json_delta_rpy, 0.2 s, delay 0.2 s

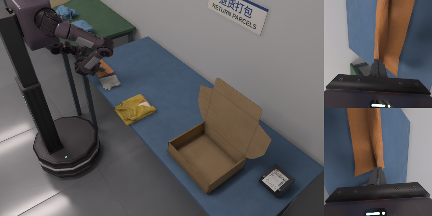R 381 -83 845, 77 8 -63, 63 1 77, 2. L 387 124 845, 78 -6 -62, -62 0 -78, 2. Base. Camera -286 -1589 2042, 45 55 -70, 79 -61 4

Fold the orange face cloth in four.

{"right": {"position": {"x": -4.3, "y": 0.3, "z": -4.1}, "rotation": {"roll": 0.3, "pitch": -1.3, "yaw": 0.1}, "grip": 0.05}, "left": {"position": {"x": -3.8, "y": -0.1, "z": -3.9}, "rotation": {"roll": -0.1, "pitch": -1.1, "yaw": 0.0}, "grip": 0.04}}
